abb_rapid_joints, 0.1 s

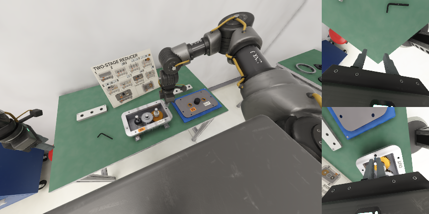R joints 98 30 -113 114 -70 -2 91, 465 -211 135, 0 0 -100, -99 13 0, 9. L joints 114 56 -123 122 -72 5 95, 430 380 192, 0 -1 -100, -85 -53 0, 48. Torso joints 802. Base. Camera 116 -27 667, 53 -22 -82, -38 -92 0
T_ROB_R: MoveAbsJ [97.7,29.7,-113.0,114.3,-69.9,-1.8,90.6], vmax, fine, tool0;
T_ROB_R: g_MoveTo 8.7;
T_ROB_L: MoveAbsJ [113.5,55.9,-122.7,121.7,-72.1,4.6,94.8], vmax, fine, tool0;
T_ROB_L: g_MoveTo 47.5;
Set_torso [802.4];
Set_base [0.0,0.0,0.0];

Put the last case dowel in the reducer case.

T_ROB_R: MoveAbsJ [95.9,29.3,-114.3,113.1,-68.4,-3.7,89.6], vmax, fine, tool0;
T_ROB_R: g_MoveTo 0.0;
T_ROB_L: MoveAbsJ [113.2,55.9,-122.7,121.7,-71.9,4.3,94.7], vmax, fine, tool0;
Set_torso [804.4];
